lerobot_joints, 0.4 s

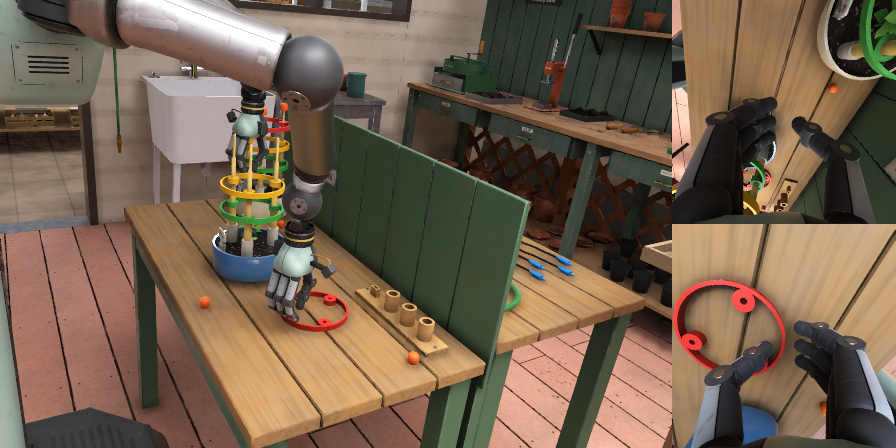R joints 79 40 -124 96 -49 -12 -61, 451 -256 767, 0 0 -100, -91 -42 0, 24, tips 0 -22 145, 23 20 147, 0 20 147, -23 20 146. L joints 102 30 -128 98 -58 7 -11, 524 199 923, -3 1 -100, 97 23 -3, 17, tips 0 18 145, 23 -17 146, 0 -17 147, -23 -17 146. Torso joints 822. Base. Camera -14 -1138 1363, 49 79 -38, 87 -49 10
{"right_j1.pos": 78.6, "right_j2.pos": 40.3, "right_j3.pos": -124.2, "right_j4.pos": 95.5, "right_j5.pos": -49.2, "right_j6.pos": -12.3, "right_j7.pos": -61.2, "right_grip.pos": 19, "right_thumb_x.pos": 0.0, "right_thumb_y.pos": -21.5, "right_thumb_z.pos": 144.8, "right_index_x.pos": 23.0, "right_index_y.pos": 20.2, "right_index_z.pos": 146.6, "right_middle_x.pos": 0.0, "right_middle_y.pos": 19.9, "right_middle_z.pos": 146.6, "right_ring_x.pos": -23.0, "right_ring_y.pos": 19.7, "right_ring_z.pos": 146.4, "left_j1.pos": 101.9, "left_j2.pos": 30.1, "left_j3.pos": -127.7, "left_j4.pos": 97.8, "left_j5.pos": -58.5, "left_j6.pos": 7.3, "left_j7.pos": -10.8, "left_grip.pos": 14, "left_thumb_x.pos": 0.0, "left_thumb_y.pos": 18.4, "left_thumb_z.pos": 144.9, "left_index_x.pos": 23.0, "left_index_y.pos": -16.8, "left_index_z.pos": 146.5, "left_middle_x.pos": 0.0, "left_middle_y.pos": -16.8, "left_middle_z.pos": 147.2, "left_ring_x.pos": -23.0, "left_ring_y.pos": -16.7, "left_ring_z.pos": 146.3, "t1.pos": 821.6, "forward.pos": 0.0, "left.pos": 0.0, "turn_left.pos": 0.0}

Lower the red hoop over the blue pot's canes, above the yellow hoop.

{"right_j1.pos": 76.0, "right_j2.pos": 38.8, "right_j3.pos": -124.6, "right_j4.pos": 92.1, "right_j5.pos": -47.0, "right_j6.pos": -12.2, "right_j7.pos": -63.2, "right_grip.pos": 16, "right_thumb_x.pos": 0.0, "right_thumb_y.pos": -20.2, "right_thumb_z.pos": 144.8, "right_index_x.pos": 23.0, "right_index_y.pos": 18.2, "right_index_z.pos": 146.6, "right_middle_x.pos": 0.0, "right_middle_y.pos": 17.9, "right_middle_z.pos": 146.6, "right_ring_x.pos": -23.0, "right_ring_y.pos": 18.7, "right_ring_z.pos": 146.4, "left_j1.pos": 101.9, "left_j2.pos": 30.1, "left_j3.pos": -127.7, "left_j4.pos": 97.8, "left_j5.pos": -58.5, "left_j6.pos": 7.3, "left_j7.pos": -10.8, "left_grip.pos": 14, "left_thumb_x.pos": 0.0, "left_thumb_y.pos": 18.4, "left_thumb_z.pos": 144.9, "left_index_x.pos": 23.0, "left_index_y.pos": -16.9, "left_index_z.pos": 146.4, "left_middle_x.pos": 0.0, "left_middle_y.pos": -16.2, "left_middle_z.pos": 147.1, "left_ring_x.pos": -23.0, "left_ring_y.pos": -16.4, "left_ring_z.pos": 146.4, "t1.pos": 821.6, "forward.pos": 0.0, "left.pos": -0.1, "turn_left.pos": 0.0}
